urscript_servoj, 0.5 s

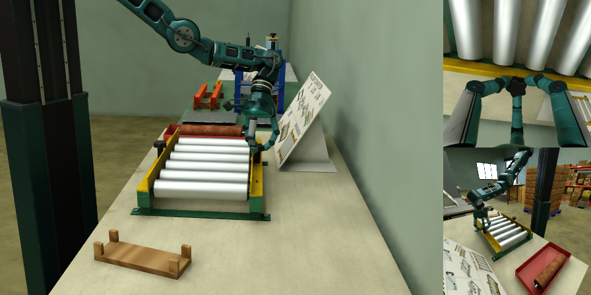R joints -45 43 37 -33 -104 -55, 449 293 130, 0 0 -100, -16 99 -1, 29, tips 0 -22 152, 21 12 152, -20 12 152. Torso joints 834. Base. Camera 1077 -814 551, -53 78 -32, 82 57 1
servoj([-0.7925, 0.7491, 0.6436, -0.5686, -1.8116, -0.9612])
rq_move(204)
set_thumb([0.000, -0.022, 0.152])
set_index([0.021, 0.012, 0.152])
set_middle([-0.020, 0.012, 0.152])
set_torso([0.834])
set_base([0.000, 0.000, 0.0000])

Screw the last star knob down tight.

servoj([-0.7871, 0.7548, 0.6352, -0.5600, -1.8162, -0.9466])
rq_move(198)
set_thumb([0.000, -0.024, 0.152])
set_index([0.022, 0.013, 0.153])
set_middle([-0.022, 0.013, 0.152])
set_base([0.000, 0.000, 0.0001])
